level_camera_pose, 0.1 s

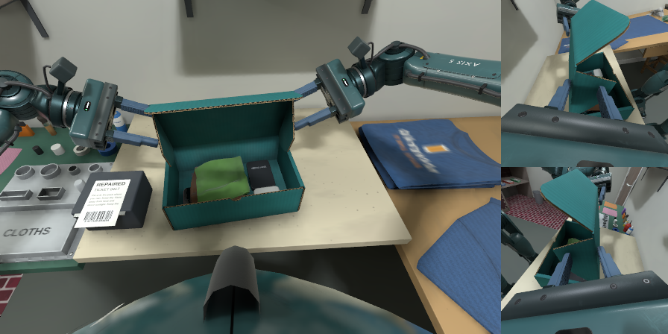R 87 293 412, -90 38 -20, -36 -39 85, 48. L -182 294 365, 91 40 12, -5 38 -92, 49. Base. Head -3 48. Camera 497, 0 74 67, 100 0 0
R522573353410538480464461585048 L454573341591540512495538408049 B500500500 E500500

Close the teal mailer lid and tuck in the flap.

R522575351409538483465453581048 L455575339591540515494546412048
